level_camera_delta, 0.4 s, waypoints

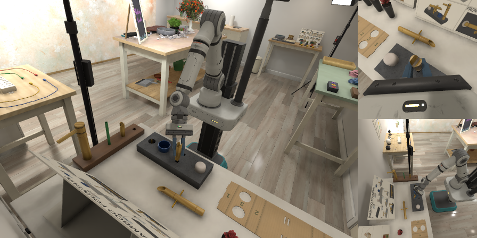R 55 549 554, 5 73 -68, -100 0 -8, 20. Base. Camera 647, 6 56 82, 99 -10 0

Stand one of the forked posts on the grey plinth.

R500502502500502500489 B500500500
